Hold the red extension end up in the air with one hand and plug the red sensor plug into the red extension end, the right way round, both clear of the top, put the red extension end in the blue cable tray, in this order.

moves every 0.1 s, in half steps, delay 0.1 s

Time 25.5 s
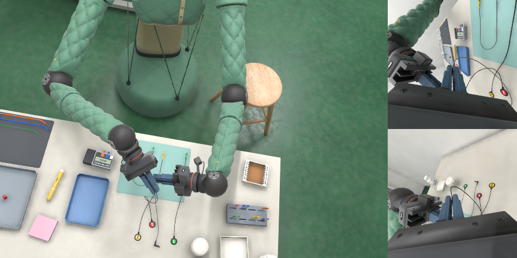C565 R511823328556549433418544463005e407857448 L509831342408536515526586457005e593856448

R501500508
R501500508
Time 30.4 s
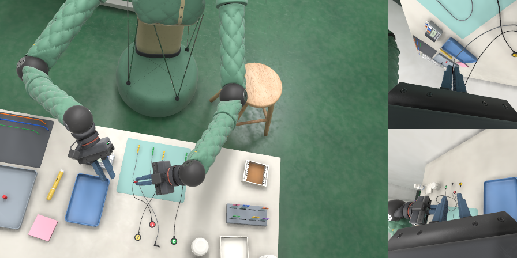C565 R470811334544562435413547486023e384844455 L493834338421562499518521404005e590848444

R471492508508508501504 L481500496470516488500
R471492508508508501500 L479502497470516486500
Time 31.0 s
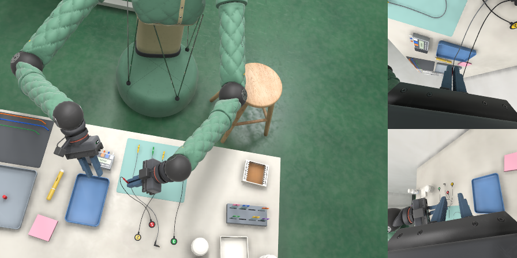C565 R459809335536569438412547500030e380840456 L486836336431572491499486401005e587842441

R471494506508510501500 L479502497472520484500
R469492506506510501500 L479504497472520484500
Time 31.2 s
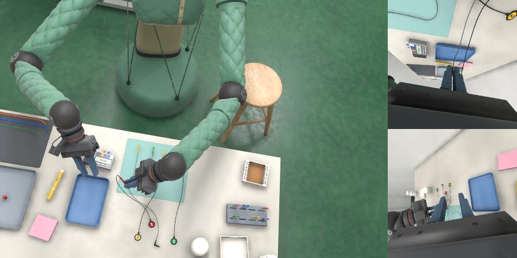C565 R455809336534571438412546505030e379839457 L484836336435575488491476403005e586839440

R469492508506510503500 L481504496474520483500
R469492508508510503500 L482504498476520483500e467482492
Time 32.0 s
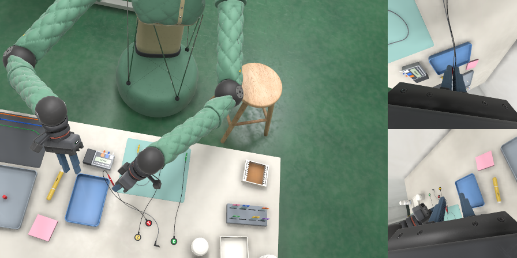C565 R442808337524578442413544522033e374835458 L475840333450584478455453424005e581832438

R469494506506512503500 L482508498479524479500
R469492506506512501500 L484508498481522478500
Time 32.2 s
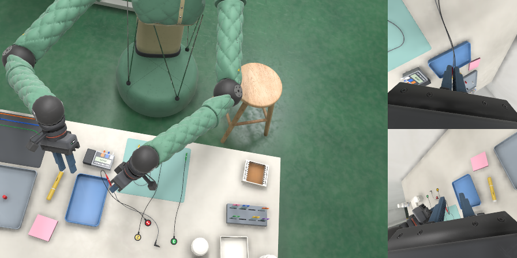C565 R439808338521580443413542526033e374834458 L473841333454585476444451433005e579830437

R469492508506510501500 L484510498481524478500
R469492508506510503500 L483508496481526478500
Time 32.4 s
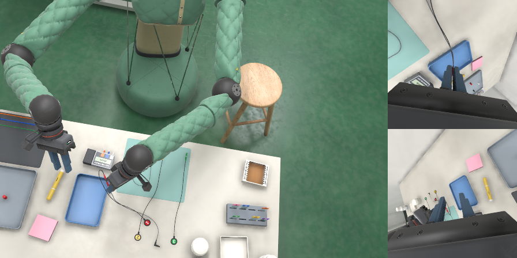C565 R434807338518581445415541532033e372832459 L471843332460588473433452444005e576826437

R471494508506510503500 L482508498483524480500
R471494506506512501500 L484510498483524478500
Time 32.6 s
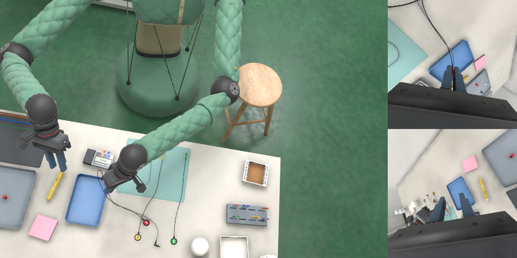C565 R431807339515583446415539537033e371831460 L468844331464589470424454454005e574824436

R471494506506512501500 L486510498485524476500
R475494507504510503500 L484508498485524476500
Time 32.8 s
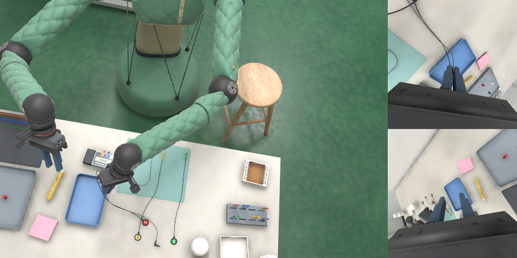C565 R428807339513584447417538540033e371831460 L467846331468589469418457461005e573823436

R481492507504510503500 L484512498485524478500
R486494504506512503500 L486512498487526478500
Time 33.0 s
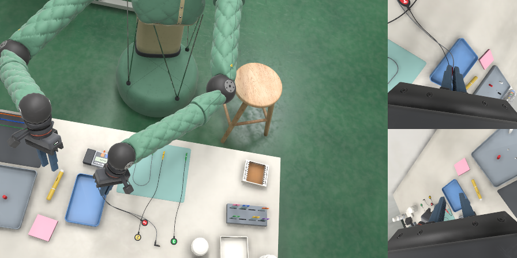C565 R424807340509585448418536545033e370829460 L464848330475590466410465474005e569820436

R492494503506512503500 L488512500489526475500
R496496503504512501500 L486512500489526475500e442490504
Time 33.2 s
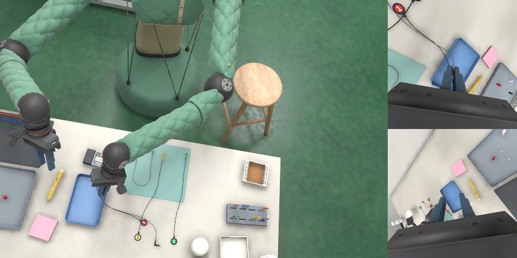C565 R423806340506587450420534549033e370828459 L463849330479591464405472485005e566818435

R499496504502508502500 L490510499491520481500
R501496504
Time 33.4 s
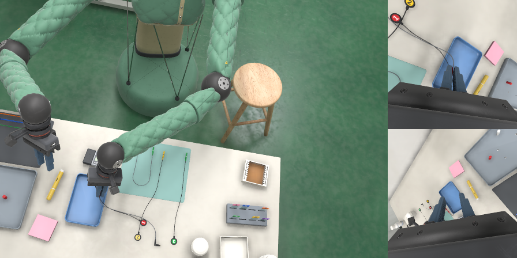C565 R422806340504587451422533552033e370828459 L462851329483591462403478492005e564817436

L500496502498502498500
hold
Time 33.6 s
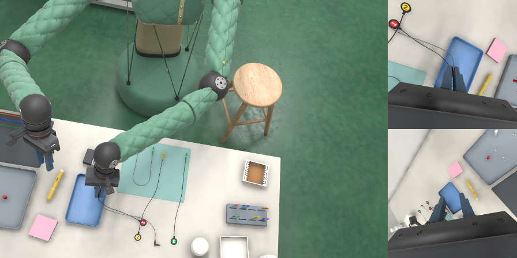C565 R422806340503587452422532554033e370827459 L461852329485591462402482497005e563817436

hold
hold
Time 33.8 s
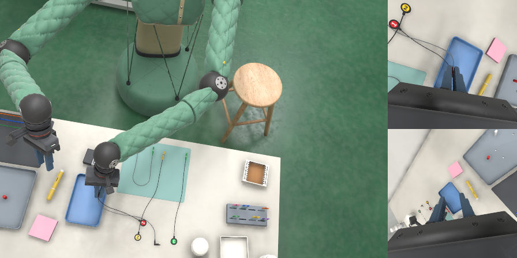C565 R422806340503587452422532554033e370827459 L461851329485591461402482497005e563817436

hold
hold
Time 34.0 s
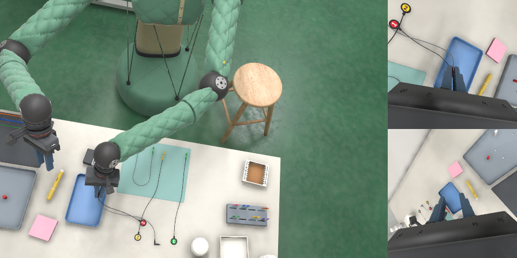C565 R422806340503587452422532554033e370827459 L461851329485591461402482497005e563817436

L494506501497508492500
L484518500494514485500
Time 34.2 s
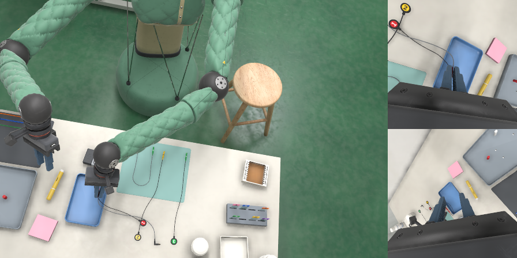C565 R422806340503587452422532554033e370827459 L461851329485591461402482497005e563817436

L480528501493518481500
R500496502 L484534498493518479500
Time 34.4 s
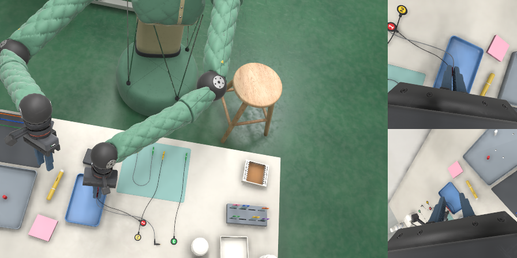C565 R422806340503587452422532554033e370827459 L458855329489591460401489504005e557816436

L488538500496514484500
L494538501497510490500
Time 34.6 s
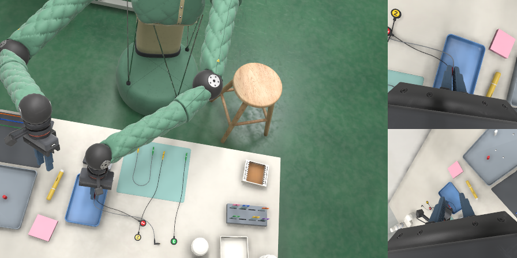C565 R422806340503587452422532554033e370827459 L457858328492591459401496509005e555816437

R504494503 L500534502
L501526504
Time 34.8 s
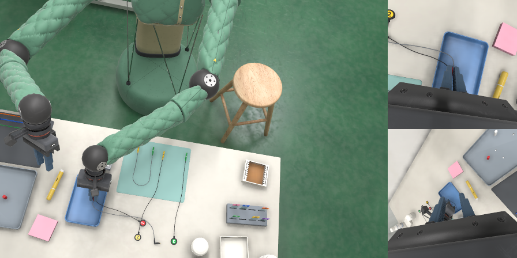C565 R422806340503587452422532554033e370827459 L456863328494591459401500513005e553817437

L503518504
L501510504500500500514
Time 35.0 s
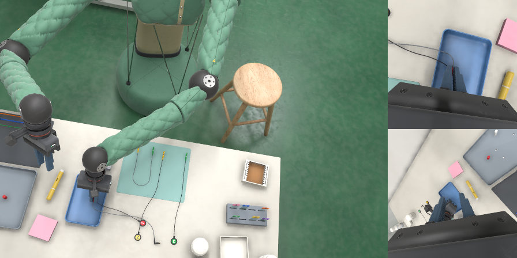C565 R422806340503587452422532554033e370827459 L456866328494591458401500514005e553819437

L501502504
hold
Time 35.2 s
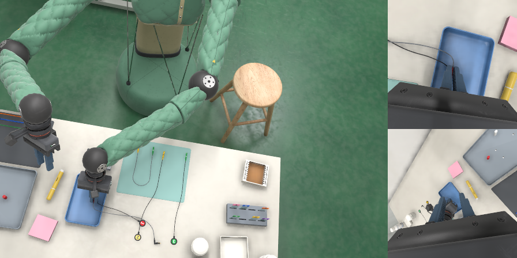C565 R422806340503587452422532554033e370827459 L455868328494591458401500514018e553819438

R502496502
hold
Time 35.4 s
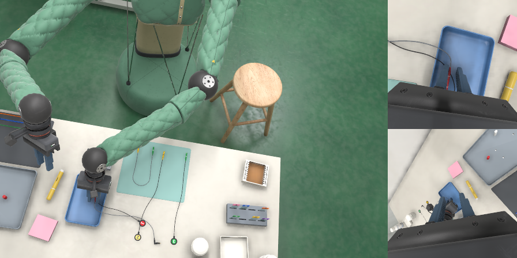C565 R422806340503587452422532554033e370827459 L455868328494591458401500514019e553819438

L503484506
L505466507500500500505
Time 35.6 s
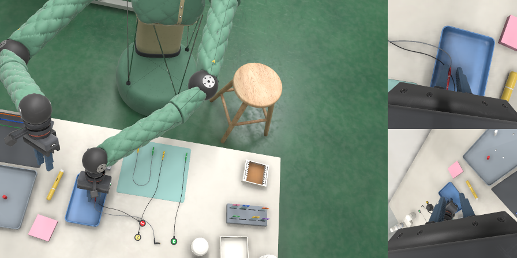C565 R422806340503587452422532554033e370827459 L456868328494591458401500514019e553819437

L510434517
L516410530500500500521e513476494
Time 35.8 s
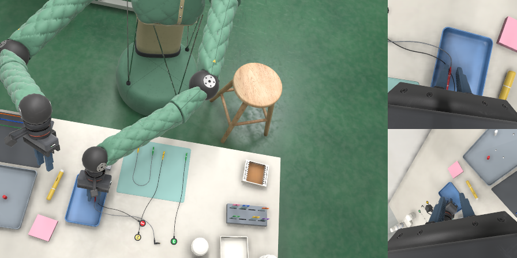C565 R422806340503587452422532554033e370827459 L456863329494591458401500514024e556816437

L521398540e523476493
L524406545500500500504
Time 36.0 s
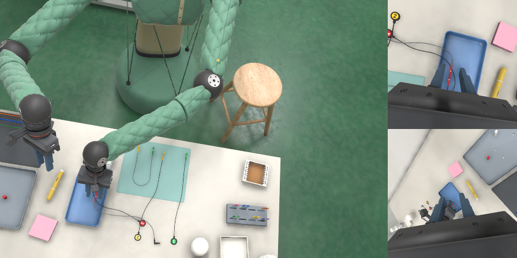C565 R422806340503587452422532554033e370827459 L457856331494591458401500514040e558815436

L524414545
L522424544
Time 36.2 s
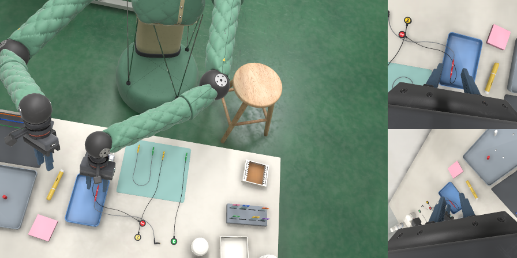C565 R422806340503587452422532554033e370827459 L460846336494590458401500514044e564812435

L517444536
L514458526
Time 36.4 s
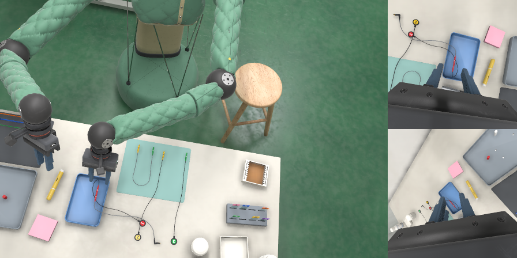C565 R422806340503587452422532554033e370827459 L462836341494590458401500514044e570808434

L510476515
hold
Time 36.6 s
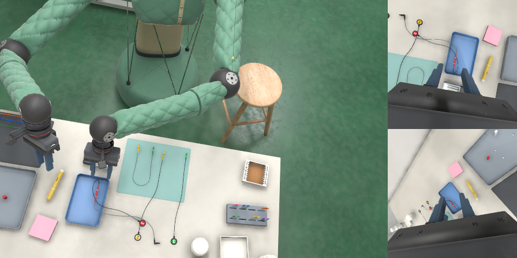C565 R422806340503587452422532554033e370827459 L463833343494590458401500514044e572806434

L501496504
hold
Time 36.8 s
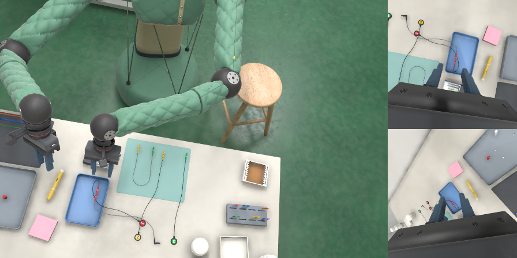C565 R422806340503587452422532554033e370827459 L464833344494591458401500514044e572806434

hold
hold
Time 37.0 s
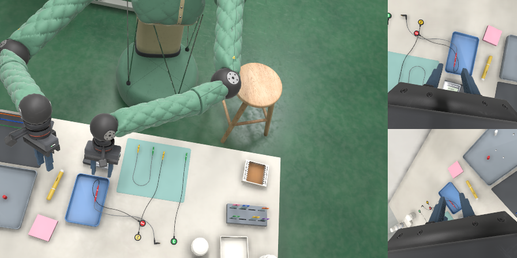C565 R422806340503587452422532554033e370827459 L463833344495591458401500514044e572806434

hold
hold
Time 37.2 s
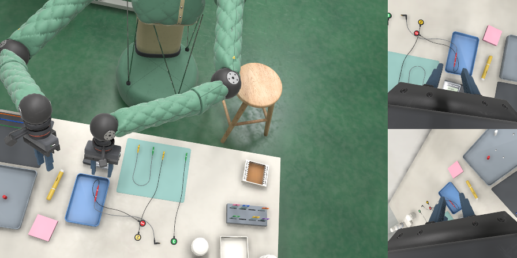C565 R422806340503587452422532554033e370827459 L463833344495591458401500514044e572806434

hold
hold
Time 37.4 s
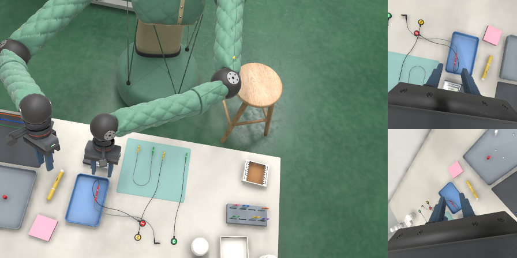C565 R422806340503587452422532554033e370827459 L463833344495591458401500514044e572806434

done
